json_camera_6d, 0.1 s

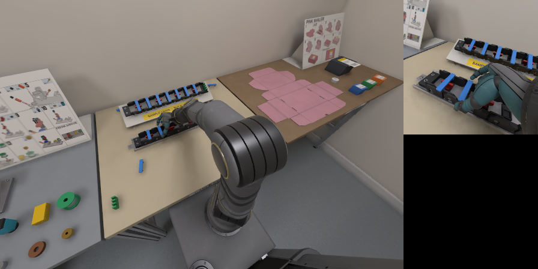R -183 -23 632, -52 71 48, -46 -70 55, 43, tips 13 1 104, 13 78 105, 6 36 61. Base. Head -27 52. Camera 1375, 0 -62 -78
{"arm": {"position": [-0.183, -0.023, 0.632], "rotation": [-0.724, -0.067, -0.686, -0.457, -0.699, 0.550], "gripper": 0.043, "thumb": [0.013, 0.001, 0.104], "index": [0.013, 0.078, 0.105], "middle": [0.006, 0.036, 0.061]}, "base": [0.000, 0.000, 0.000], "head": [-0.477, 0.902]}

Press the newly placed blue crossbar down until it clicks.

{"arm": {"position": [-0.186, -0.037, 0.625], "rotation": [-0.751, -0.030, -0.660, -0.457, -0.698, 0.552], "gripper": 0.043, "thumb": [0.013, 0.001, 0.104], "index": [0.013, 0.077, 0.105], "middle": [0.006, 0.036, 0.062]}, "base": [0.000, 0.000, 0.000], "head": [-0.477, 0.902]}
